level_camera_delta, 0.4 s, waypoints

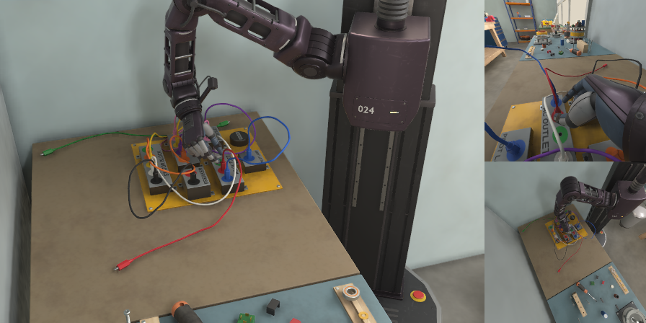R -64 761 1194, 62 77 -15, -24 0 -97, 13, tips 12 21 105, 13 59 105, 5 36 61, -8 34 52, -18 33 48. Base. Camera 829, -1 55 84, 100 1 0

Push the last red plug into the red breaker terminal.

R477427492502508511499t500500500i500500500m500501501r500500502l501500502 B500500500
